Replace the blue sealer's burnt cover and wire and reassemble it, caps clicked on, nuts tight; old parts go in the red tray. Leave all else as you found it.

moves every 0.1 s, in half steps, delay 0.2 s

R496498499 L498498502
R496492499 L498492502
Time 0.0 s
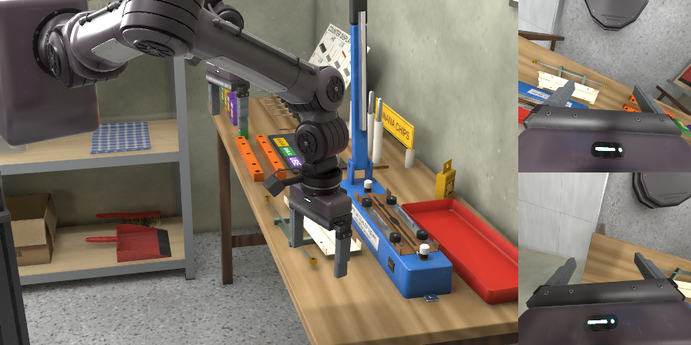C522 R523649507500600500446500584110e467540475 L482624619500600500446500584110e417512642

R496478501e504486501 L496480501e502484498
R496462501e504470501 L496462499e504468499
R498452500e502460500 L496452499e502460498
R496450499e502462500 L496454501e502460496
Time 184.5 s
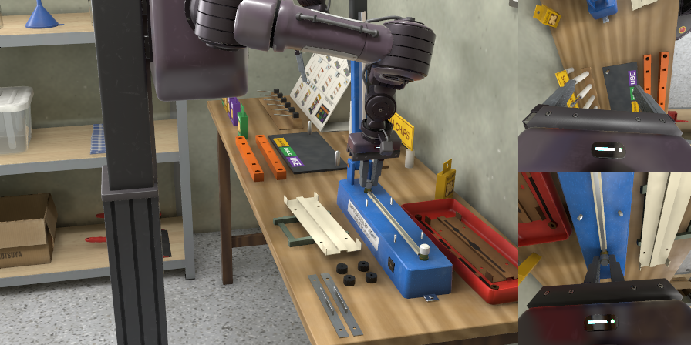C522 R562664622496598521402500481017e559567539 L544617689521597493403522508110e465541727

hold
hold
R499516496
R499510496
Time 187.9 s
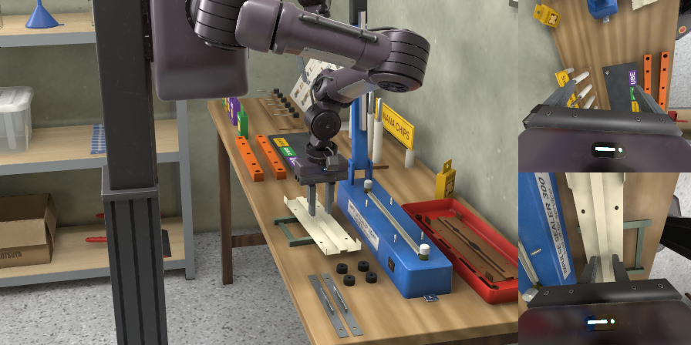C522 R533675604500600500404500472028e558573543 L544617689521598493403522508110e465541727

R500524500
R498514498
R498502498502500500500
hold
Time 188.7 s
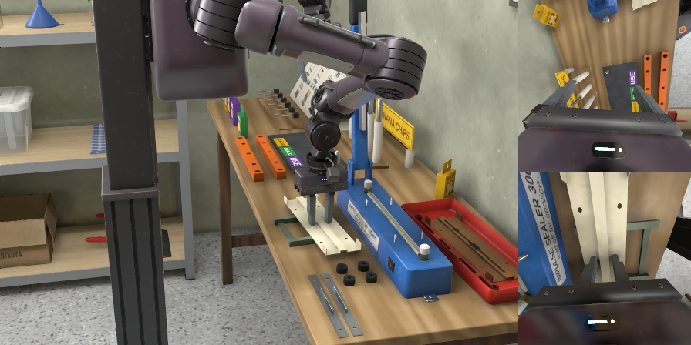C522 R533680604500600500404500472028e557575544 L544617689521598493403522508110e465541727

hold
hold
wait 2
R498484498e504488502
R498466498e508476499
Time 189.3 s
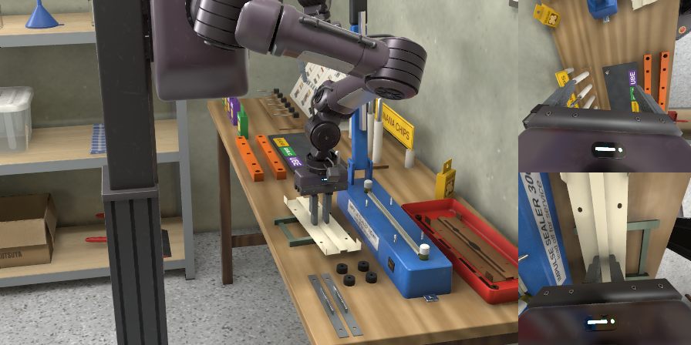C522 R533680604500600500404500472017e557575544 L544617689521598493403522508110e465541727

R498442498500502500500e509470491
R499424494e510462487
R501422480500502500500e510456473
R503432460500504500500e506460454
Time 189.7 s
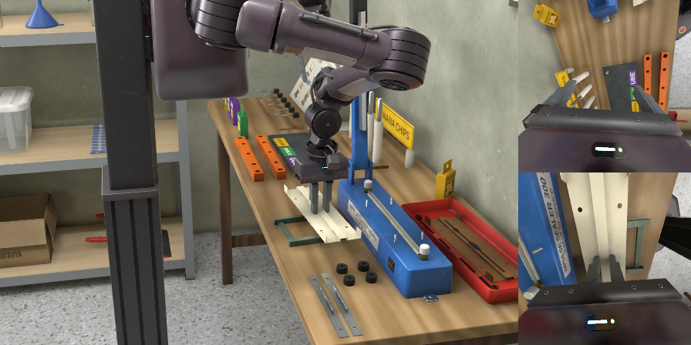C522 R533668604500600500404500473017e559569542 L544617689521598493403522508110e465541727

R507458432500504500500e500470425
R511482413500504500500e492474408
R527494413
R544498427500502500500
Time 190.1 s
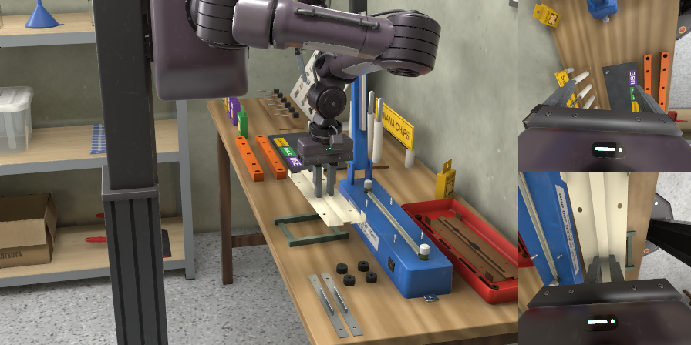C522 R535659591500600500403500476017e559561527 L544617689521598493403522508110e465542727

R566500458500504502500
R586500487
R596498502500504500500
R594500506e506486513
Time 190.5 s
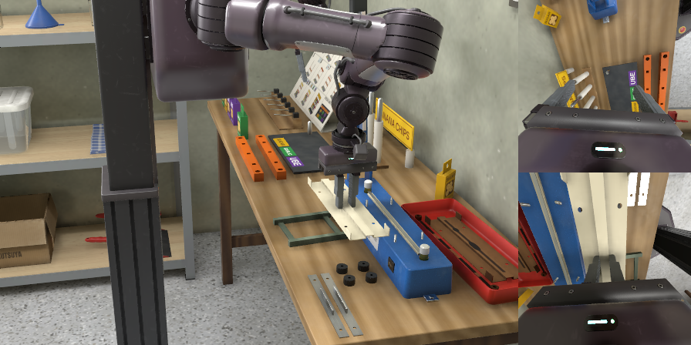C522 R549659581499600500403499477017e555558514 L544617689521598493403522508110e464542727

R580502506500504498500
R564506504
R538514503
R514520500
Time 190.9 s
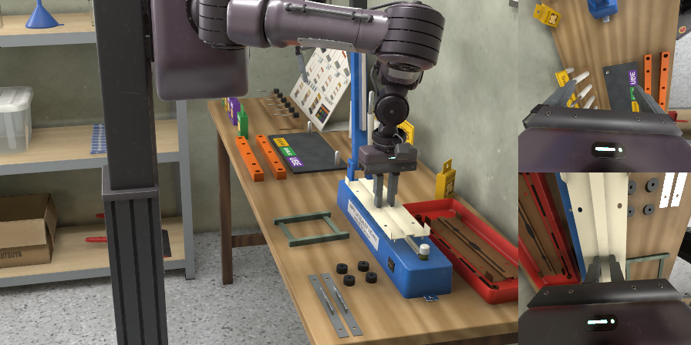C522 R568660582500600500402500480017e556557517 L544617689521598493403521508110e464541727

R502514498500500500500
hold
hold
hold
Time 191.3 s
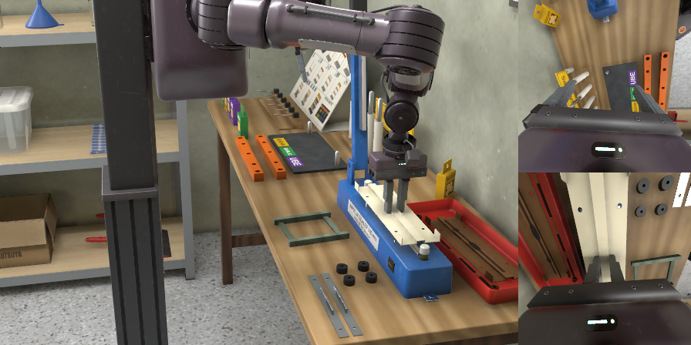C522 R570662582500600500402500480017e557558518 L544617689521598493403522508110e464542727

R498502498
R498506498
R496508498
R498510498
R498510498
